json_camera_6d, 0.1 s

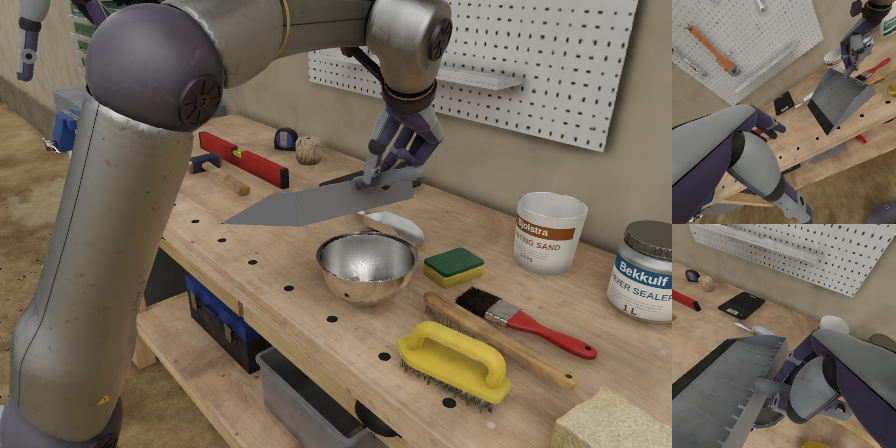R 64 -70 771, -39 76 52, 67 -16 73, 16, tips 15 27 137, 23 59 138, 6 59 138, -11 28 70. L -353 -216 713, 0 90 44, -68 33 -66, 106, tips 17 12 136, 28 -115 137, 6 -116 138, -18 -116 134. Camera 516, 0 -90 -44
{"right": {"position": [0.064, -0.070, 0.771], "rotation": [-0.634, -0.628, 0.451, 0.670, -0.156, 0.726], "gripper": 0.016, "thumb": [0.015, 0.027, 0.137], "index": [0.023, 0.059, 0.138], "middle": [0.006, 0.059, 0.138], "ring": [-0.011, 0.028, 0.070]}, "left": {"position": [-0.353, -0.216, 0.713], "rotation": [0.736, 0.295, -0.609, -0.677, 0.326, -0.660], "gripper": 0.106, "thumb": [0.017, 0.012, 0.136], "index": [0.028, -0.115, 0.137], "middle": [0.006, -0.116, 0.138], "ring": [-0.018, -0.116, 0.134]}}

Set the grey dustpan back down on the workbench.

{"right": {"position": [0.031, -0.073, 0.812], "rotation": [-0.620, -0.660, 0.425, 0.664, -0.152, 0.732], "gripper": 0.001, "thumb": [0.019, 0.068, 0.121], "index": [0.021, 0.040, 0.129], "middle": [0.005, 0.041, 0.128], "ring": [-0.011, 0.028, 0.070]}, "left": {"position": [-0.353, -0.216, 0.713], "rotation": [0.736, 0.295, -0.610, -0.677, 0.326, -0.660], "gripper": 0.106, "thumb": [0.017, 0.012, 0.136], "index": [0.028, -0.115, 0.137], "middle": [0.006, -0.116, 0.138], "ring": [-0.018, -0.116, 0.134]}}
